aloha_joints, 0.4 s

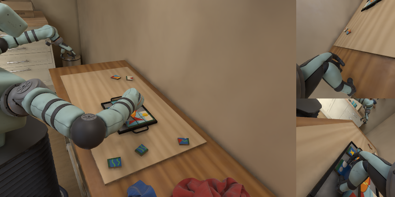R joints 132 128 -128 119 140 -65 -40, 391 -397 21, -2 -1 -100, 50 87 -2, 25, tips 13 14 91, 14 65 91, 5 38 53. L joints 82 65 -47 79 120 -80 1, 653 236 76, -1 -1 -100, -62 78 0, 27, tips 13 -12 91, 13 -66 92, 6 -37 62. Torso joints 124. Base. Camera -194 -832 627, 75 38 -54, 50 -86 10
[1.432, 1.138, -0.816, 1.384, 2.097, -1.397, 0.011, 0.33, 0.013, -0.012, 0.091, 0.013, -0.066, 0.092, 0.006, -0.037, 0.062, 2.311, 2.236, -2.239, 2.083, 2.444, -1.137, -0.700, 0.31, 0.013, 0.014, 0.091, 0.014, 0.065, 0.091, 0.005, 0.038, 0.053, 0.124, 0.000, 0.000, 0.000]

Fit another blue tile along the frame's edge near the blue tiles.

[1.432, 1.138, -0.816, 1.384, 2.097, -1.397, 0.011, 0.33, 0.012, -0.012, 0.091, 0.013, -0.065, 0.092, 0.006, -0.037, 0.062, 2.311, 2.237, -2.239, 2.084, 2.443, -1.137, -0.699, 0.35, 0.012, 0.012, 0.091, 0.014, 0.067, 0.091, 0.005, 0.038, 0.052, 0.124, 0.000, 0.000, 0.001]
